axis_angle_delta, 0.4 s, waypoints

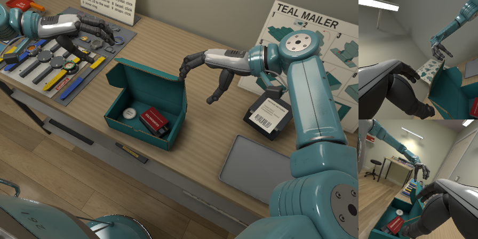R 516 -148 238, -29 38 -88, 12 93 36, 72, tips 15 3 125, 21 90 125, 4 91 125. L 508 129 244, 31 -57 -76, -46 61 -64, 71, tips 15 -4 125, 21 -90 126, 4 -90 125. Base. Camera 184 -244 652, 48 20 -86, 43 -90 4

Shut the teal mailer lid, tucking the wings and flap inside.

right position: 1.6 1.1 0.8; rotation: 0.99 -0.12 -0.04 5.2; gripper: 7.2; thumb: 0.0 0.0 0.0; index: 0.0 0.0 0.0; middle: 0.0 0.0 0.0
left position: 0.4 0.3 0.3; rotation: 0.19 0.48 -0.86 17.7; gripper: 7.1; thumb: 0.0 0.1 0.0; index: 0.0 0.0 0.0; middle: 0.0 -0.1 0.0
base: 0.0 0.0 0.0
